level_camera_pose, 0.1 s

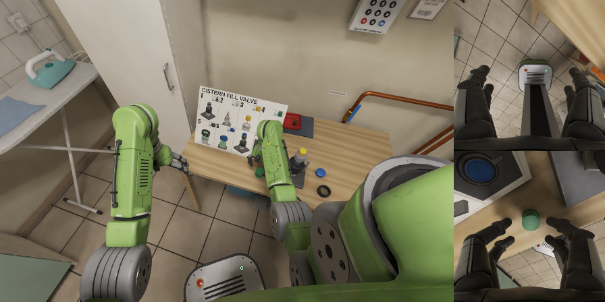R 154 773 440, 0 100 -1, 71 -1 -71, 56, tips 19 -36 147, 18 36 147, -18 36 147, -18 -36 147. L -207 576 302, 0 100 0, 96 0 29, 126, tips 18 74 147, 18 -74 147, -18 -74 147, -18 74 147. Base. Camera 842, 0 82 57, 100 0 0
R538693360500600499571499429056t500500500i500500500m500500500r500500500 L448644325500600500596500529126t500500500i500500500m500500500r500500500 B500500500

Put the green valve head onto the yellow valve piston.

R539695360500600500571500430056i500501500
